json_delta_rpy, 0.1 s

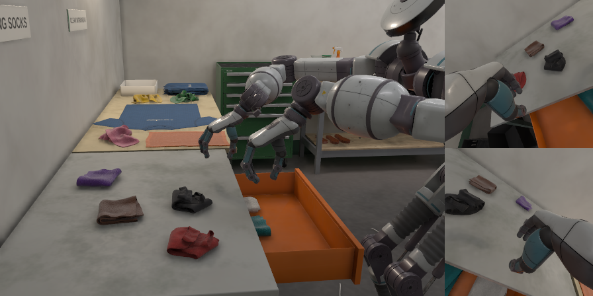R 758 -171 897, 9 0 -100, 99 -5 9, 67, tips 21 15 153, 30 101 155, 6 102 154. L 684 259 975, 0 0 -100, -100 -7 0, 34, tips 21 -31 153, 30 -85 154, 6 -85 155. Base. Camera 947 1321 1394, -13 -94 -30, -99 13 1

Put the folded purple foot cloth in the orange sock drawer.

{"right": {"position": {"x": 22.0, "y": 1.4, "z": 1.5}}}
